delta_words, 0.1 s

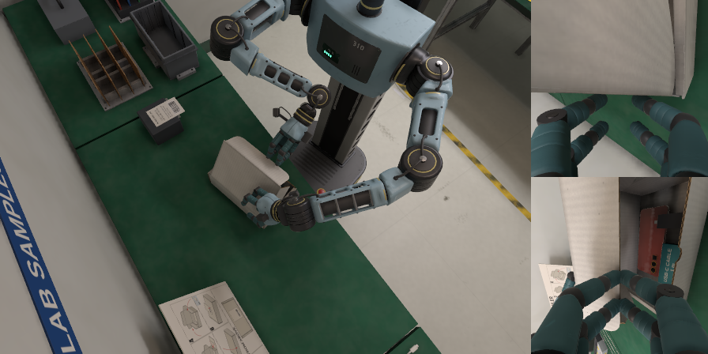R 50 926 472, -54 58 -61, 39 81 43, 0, tips 18 -4 131, 19 6 131, -19 5 130, -19 -5 130. L -16 968 333, -54 77 35, 41 60 -69, 25, tips 18 21 131, 19 -21 131, -19 -20 131, -19 20 131. Base. Camera 1102, 2 91 40, 100 -2 0

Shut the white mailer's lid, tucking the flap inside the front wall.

R left 11 down 27 near 11 tipaway 1 tipright 1t500506498i500491496m500493497r500506497 L right 12 up 34 away 24 tipaway 6 tipright 5 close 1t500501500i500500500m500500500r500500500 B500500500
